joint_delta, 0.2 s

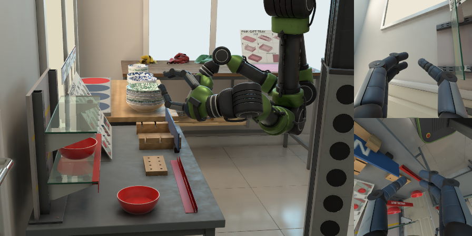R joints -4 -20 138 9 -78 -149, 374 -116 134, 0 47 -89, -97 23 12, 25, tips 0 -22 145, 12 21 146, -12 20 146. L joints 69 -17 133 71 -89 -81, 392 384 345, 85 -38 36, 45 17 -88, 20, tips 0 19 145, 12 -18 147, -12 -18 147. Torso joints 636. Base. Camera 130 1567 591, 19 -94 -28, -98 -20 2

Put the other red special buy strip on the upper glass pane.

R328533445394530552501t500500500i500500500m500500500 L588537486579425463500t500500500i500500500m500500500 B500500500
